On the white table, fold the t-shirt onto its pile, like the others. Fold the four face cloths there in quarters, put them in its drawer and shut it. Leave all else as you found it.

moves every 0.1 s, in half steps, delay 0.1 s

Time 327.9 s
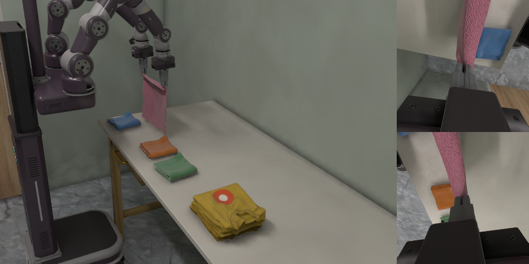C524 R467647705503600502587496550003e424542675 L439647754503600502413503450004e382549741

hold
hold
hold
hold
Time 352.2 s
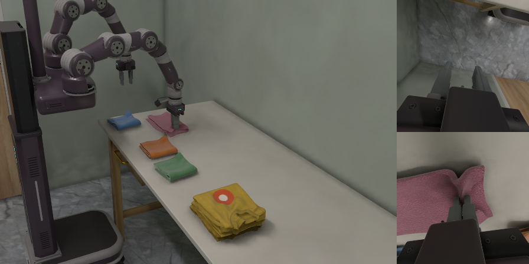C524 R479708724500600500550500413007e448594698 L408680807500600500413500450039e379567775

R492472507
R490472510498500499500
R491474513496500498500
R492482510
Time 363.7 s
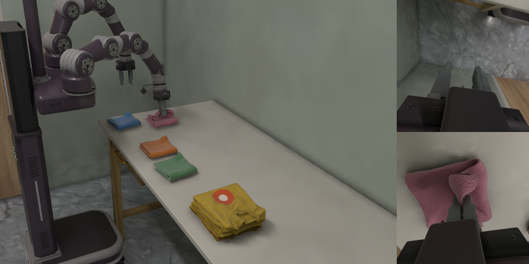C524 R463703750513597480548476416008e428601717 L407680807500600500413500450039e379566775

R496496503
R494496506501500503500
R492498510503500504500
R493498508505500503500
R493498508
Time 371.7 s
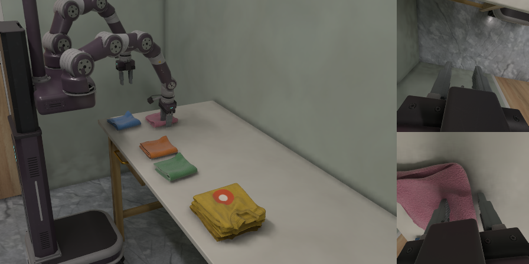C524 R466710742492599514549516414049e442597704 L407680806500600500413500450039e380567775

R495504504504500502500
R495504502504500502495
R494504503504500502500
R495504502504500502495
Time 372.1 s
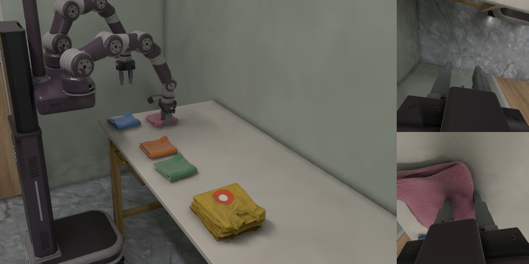C524 R465710743490598517549520415039e442598704 L408680806500600500413500450039e380567775

R495504502505500503500
R495504502505500503495
R494504503507500504500
R494504503507500504494
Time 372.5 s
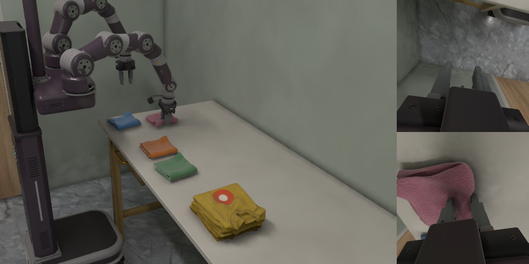C524 R465710744488597521549524416031e443598704 L407680806500600500413500450039e380567775

R494504503
R495504502502500501492
R494502503
R493502501501500503493
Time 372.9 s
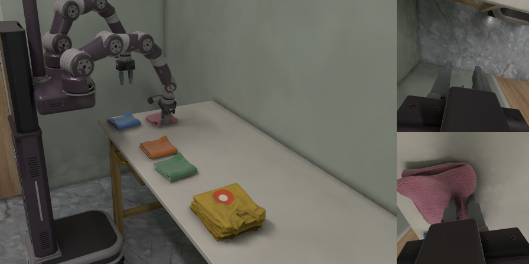C524 R464710745487596524548527417021e443598703 L407680806500600500413500450039e380567775

R493504501
R495504502500500500493
hold
R494504499500500500493
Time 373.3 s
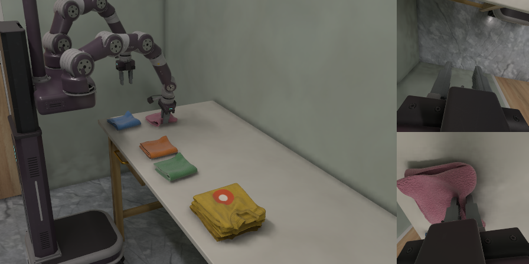C524 R464710746487596525548528417015e443598703 L407680806500600500413500450039e380567775

R495506497
R496508495499498502494
R496506495499498502494
R496508495497500501494
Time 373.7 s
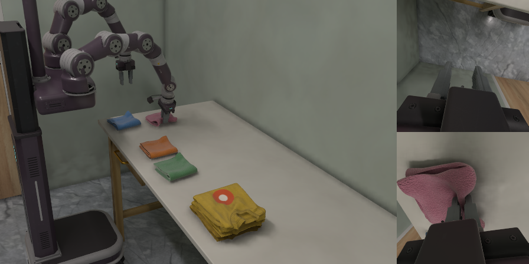C524 R464709746486596525548528417011e443598703 L407680807500600500413500450039e380567775

R496508495
hold
R496508495500500500500
hold
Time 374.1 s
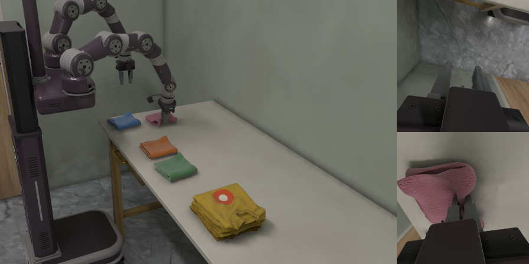C524 R464709746487596524548528417011e442598703 L407680807500600500413500450039e380567775

hold
R494496499 L506496497505500496500
R493482501 L514494496510500490500
R492472502 L516492495514500487500
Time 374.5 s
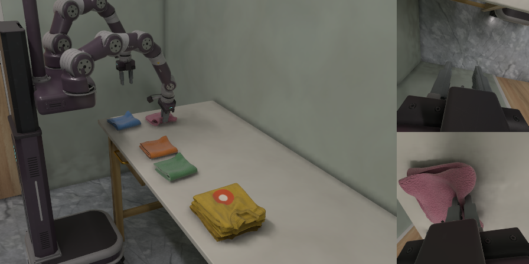C524 R464708746487596524548528417010e442597703 L409679806503600502413503450039e379566775

R491464504 L516490495514500487500
R493460505 L518492496514500487500
R494458503 L521492495512500486500
R495456502 L523492495512500486500
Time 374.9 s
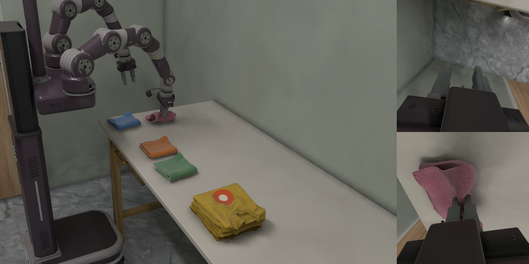C524 R462700748487596524548527417010e440589704 L413678806513598513414518452039e378564770

R496454500 L523490495512500486500
R495452497 L523490495512500486500
R495450493 L524490493512502486503
R497448489497500501500 L524490493511502483500
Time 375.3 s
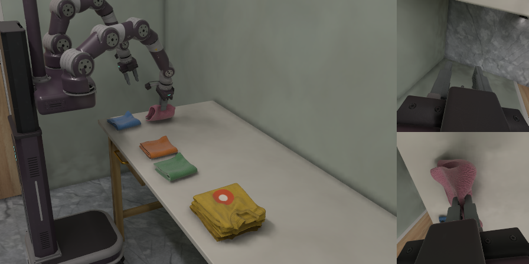C524 R461692748487596524548527417010e439583702 L418677805522595521416529454042e378563768

R500448484 L525490491511500483500
R500448479 L527490492511500483500
R501452478 L524490490509502487500
R502468485 L516494493505502491500
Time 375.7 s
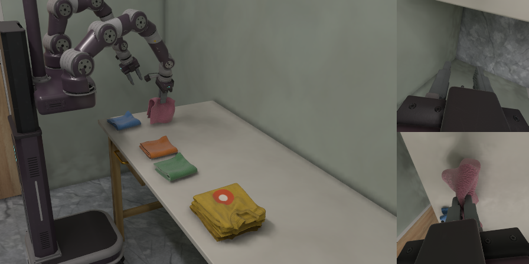C524 R461681744487596523548526416010e437574699 L423675804532590529420542457042e378563764

hold
L501498498499500497500
Le465532472
R498498499 Le465532472
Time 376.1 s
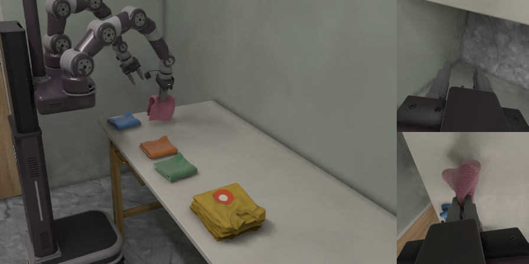C524 R462678743486597522548526416010e436571698 L425675804535589530421545458042e377564762

R498492495 L501498498501500498500
R499476486 L510494494505500491500
R501460473 L522492489508502486500
R501452466 L528490486509502484500
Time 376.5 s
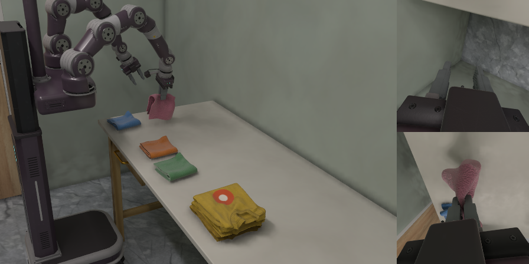C524 R461675742487596523548526416010e436569697 L426674803538587532423549459042e377564762

R501456466 L526490487508502486500
R501474478 L513492493505500491500
Le425572438
Le424572440
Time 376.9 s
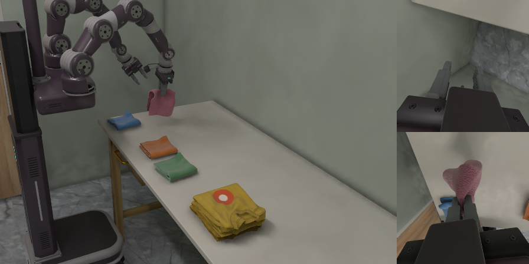C524 R462668736487596523548527416010e434562692 L431673802545582535427556462042e377565760

Le424572440
R498498499501500498500 L499498497
Le424572440
Le424572440
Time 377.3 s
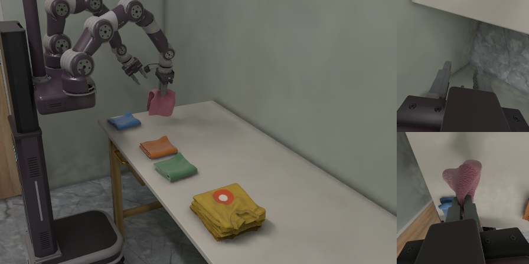C524 R462669737487597523548526416010e434562692 L431673802545582535427556462042e377565760

Le424572440
hold
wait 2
R499482481 L508496493504500493500
R501466466 L520492488508502486500
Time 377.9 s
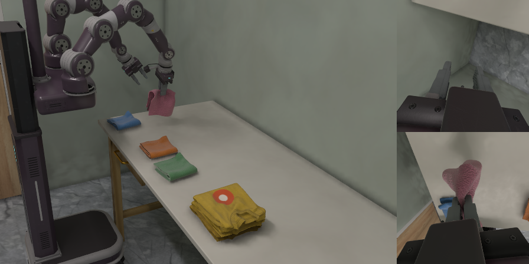C524 R462668735487597523548526416010e434561691 L432673802546581536428558462042e378565760

R502458455500500500500 L527490485508502482500
R500462454 L527490485508502482500
R502464455 L526492487508502482500
R502466455497500501500 L526490487508502482500
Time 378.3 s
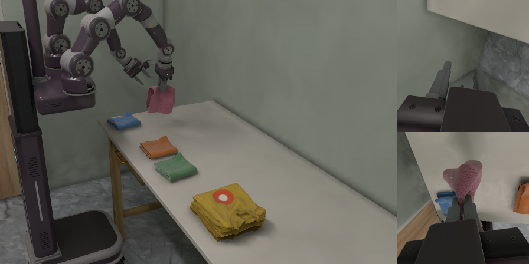C524 R462660726488597523548526416010e432554684 L437671799557572540436569467042e379567758

R501470453 L522492485506502481500
R499472452 L522492485506504481500
R501474453 L522492485507504483500
R500474454 L524490486507502483500
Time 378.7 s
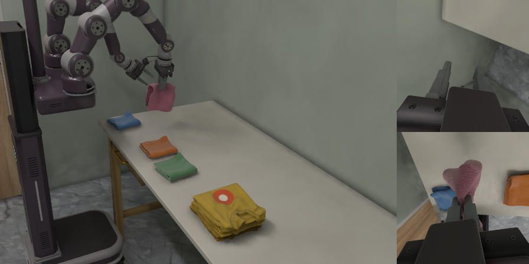C524 R463654718487597522548526416010e430550679 L442670796565563541444577471042e380570757

R500476454498500499500 L522492485506502481500
R501476457 L521492487506502481500
R500478459 L518494487506504481500
R500480459 L518494487505504482500
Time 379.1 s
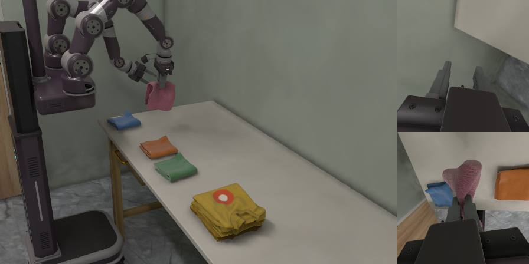C524 R463650709488597522548525416010e427546672 L447669794574552543454585475042e382574756

R501482462 L517494489505502482500
R500484463 L515492490506502481500
R501484466 L515492490506502481500
R499486470 L513496489507502483500
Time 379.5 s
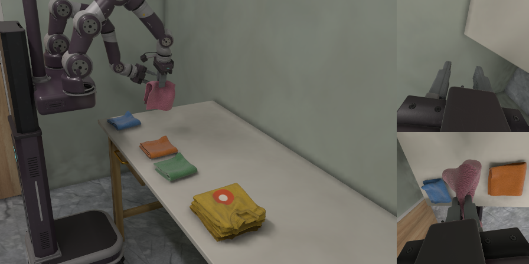C524 R464646700488597522548525416010e425542667 L451667791581539543467592480042e384580755

R498490483
L499498497502502496500
R498498499
hold
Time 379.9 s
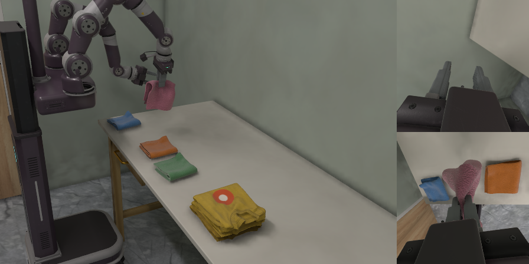C524 R463645698488597522548525416010e424541665 L452667790583534543471594483042e385582755

hold
hold
hold
R497498501
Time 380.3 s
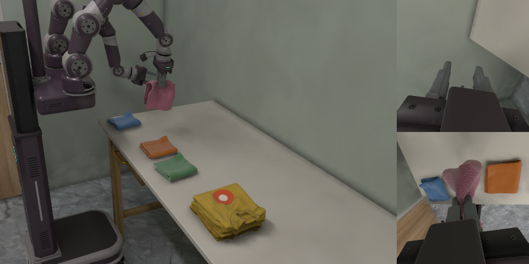C524 R463645698488597522548525416010e424541665 L452667790583534543471594483042e385582755

hold
hold
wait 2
B496498500
B489494500
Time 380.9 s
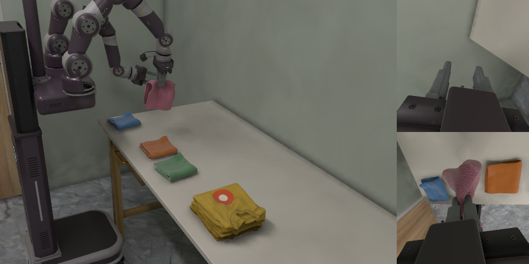C524 R463645698488597522548525416010e424541665 L452667790583534543471594483042e385582755

B481489500
B474485500
B468481500
B461477500
